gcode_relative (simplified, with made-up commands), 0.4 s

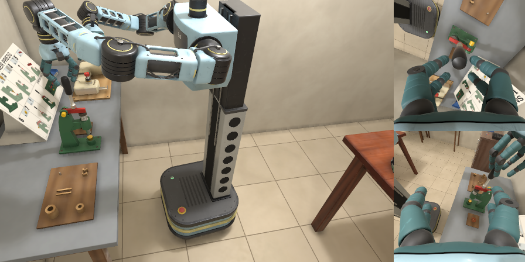R 421 -142 1102, -7 89 -46, 98 16 15, 112, tips 19 -66 131, 19 66 131, -19 66 131, -19 -66 131. L 540 11 1095, 0 0 -100, 94 34 0, 36, tips 18 26 131, 19 -26 131, -19 -26 131, -19 25 131. Base. Camera 352 908 1574, -25 -71 -66, -95 30 4

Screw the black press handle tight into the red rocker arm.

T2 G91 G1 X8.7 Y11.3 Z-1.0 A0.1 B0.1 C46.6 S36.3
